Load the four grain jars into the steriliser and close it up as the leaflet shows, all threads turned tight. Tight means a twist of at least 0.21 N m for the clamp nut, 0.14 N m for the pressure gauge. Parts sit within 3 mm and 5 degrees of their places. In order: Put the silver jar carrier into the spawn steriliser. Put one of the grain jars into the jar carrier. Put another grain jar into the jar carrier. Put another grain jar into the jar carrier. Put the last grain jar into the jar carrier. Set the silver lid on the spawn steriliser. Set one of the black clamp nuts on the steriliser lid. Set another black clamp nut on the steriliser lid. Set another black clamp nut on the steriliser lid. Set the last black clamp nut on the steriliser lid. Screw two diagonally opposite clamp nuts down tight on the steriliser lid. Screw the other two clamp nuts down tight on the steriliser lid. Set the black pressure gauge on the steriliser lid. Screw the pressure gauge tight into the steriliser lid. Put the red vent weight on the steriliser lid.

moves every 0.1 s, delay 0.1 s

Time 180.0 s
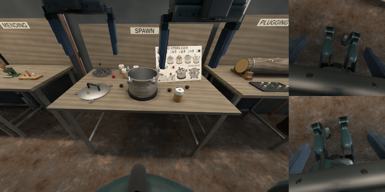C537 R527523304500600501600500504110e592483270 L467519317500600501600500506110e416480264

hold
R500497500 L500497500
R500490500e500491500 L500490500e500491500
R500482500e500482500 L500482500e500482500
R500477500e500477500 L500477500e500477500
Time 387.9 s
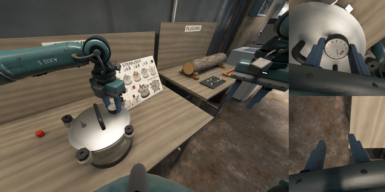C537 R580556310501600500430500571044e630527259 L471571317500600500586500450045e401526291

L499499500500529500500
L499499500500524500500
L499500500500520500500
L499500500500513500500
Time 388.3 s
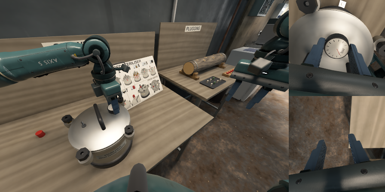C537 R580556310500600500430500571044e630527259 L471571317500600500558500419045e401528291

hold
hold
L500500501500501500510
L500500501500501500509
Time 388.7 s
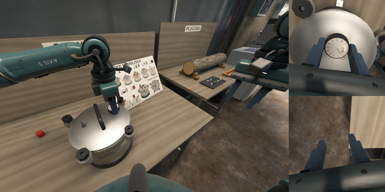C537 R580556310500600500430500571044e630527259 L471571317501600500549500413045e401528291

hold
hold
hold
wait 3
L500502499
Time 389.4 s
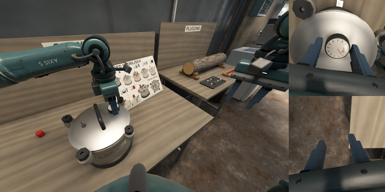C537 R580556310501600500430500571044e630527259 L471571317501600500548500412054e401528291

hold
hold
hold
L500486500
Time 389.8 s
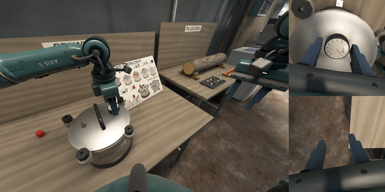C537 R580556310501600500430500571044e630527259 L471572317501600500548500412054e401528291

L499471500500498500500
L491459500500489501500e499478493
L479458500500480501500e491477486
L462469500500475500500
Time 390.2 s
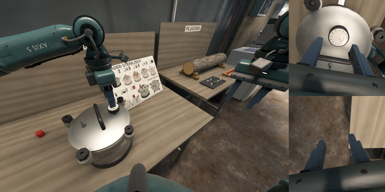C537 R580557310500600500430500571044e630527259 L468559317500600500557500418054e401524290

L448487500500474500500
L442503500500476500500
L441512500500479500500
L442517500500481500500e468515465
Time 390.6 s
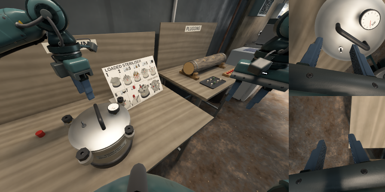C537 R580557310500600500430500571044e630527259 L447555317501600500582500443054e389522279

L442518500500482501500e472514465
L443517501500482501500e476514466
L442518500500481500500
L443518500500481500500
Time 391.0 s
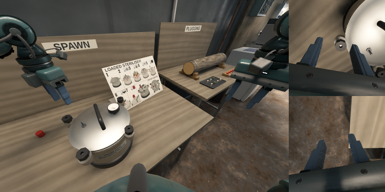C537 R580556310500600500430500571044e630526259 L422562317500600500595500468054e377529264

L443517500500481501500
L443517501500481501500
L443518501500482500500
L443520501500481500500
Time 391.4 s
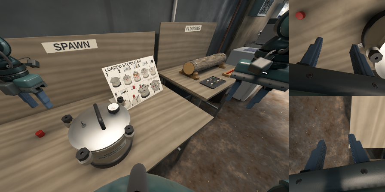C537 R580556310500600500430500571044e630527259 L398569317500600500600500495054e371535252

L445523500500480501500
L450530500500479501500
L455538501500478501500
L465546501500478500500
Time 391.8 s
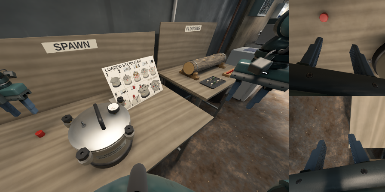C537 R580556310500600500430500571044e630527259 L375581317500600500597500525054e368539244

L475550501501479500500
L486547500501482501500
L494538500500486501500
L499522500500493500500
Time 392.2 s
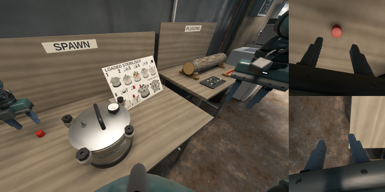C537 R580556310501600500430500571044e630527259 L366601317500600500586500551054e368543242

L500507501
hold
hold
L500500500500500500500
L500502500500500500497
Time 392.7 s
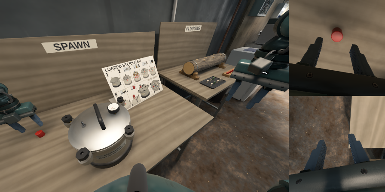C537 R580556310501600500430500571044e630527259 L366604317500600500584500554054e368544242

L500511500e500498501
L500521501500500500496
L500525501
L500523501
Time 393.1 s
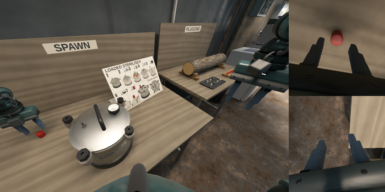C537 R580557310500600500430500571044e630527259 L365611317500600500584500555048e368545243

L500521500
L500520500
L500513500
L500505500500500500497
